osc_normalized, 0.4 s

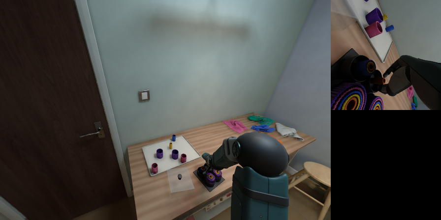R 573 -109 844, 16 -41 -90, 95 32 2, 13, tips 15 27 124, 16 67 125, 7 43 70. Base. Camera 32 177 1530, 90 4 -44, 4 -100 0

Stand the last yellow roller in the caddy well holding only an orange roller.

[0.148, 0.205, 0.215, 0.096, 0.009, 0.004, 0.73, 0.000, 0.000, 0.000, 0.000, 0.000, 0.000, -0.004, 0.000, 0.014, 0.000, 0.000, 0.000]
